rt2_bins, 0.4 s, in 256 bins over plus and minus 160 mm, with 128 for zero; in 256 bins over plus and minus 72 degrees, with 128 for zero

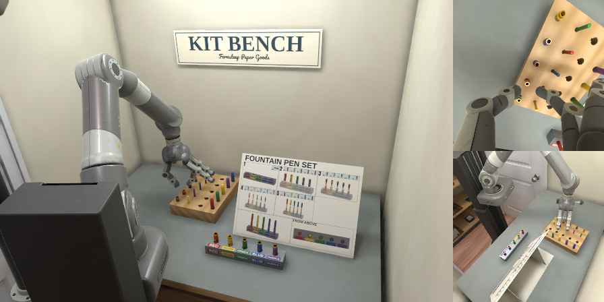R 621 -41 109, 0 -7 -100, 6 -100 7, 28, tips 0 -27 175, 30 122 160, 0 25 178, -30 125 157. Base. Camera -603 -364 875, 89 10 -45, 8 -100 -6

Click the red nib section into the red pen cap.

0 129 128 108 128 128 128 225 128 132 128 128 128 128 128 123 128 128 128 128 128 128 128
